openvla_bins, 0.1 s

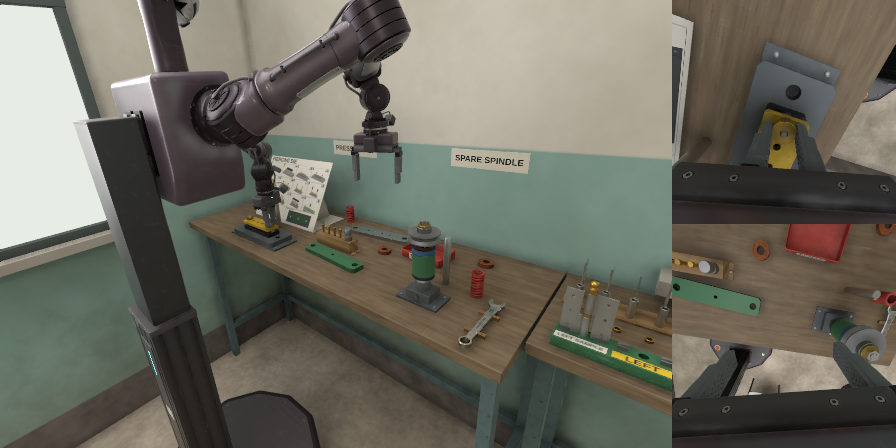R 113 -129 949, 7 93 37, 87 13 -48, 110. L -258 -4 1351, 8 93 37, -49 36 -79, 25. Base. Camera 561, -8 -92 -37

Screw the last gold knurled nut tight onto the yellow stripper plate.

128 128 128 128 128 128 255 128 128 128 131 167 144 35 128 128 128
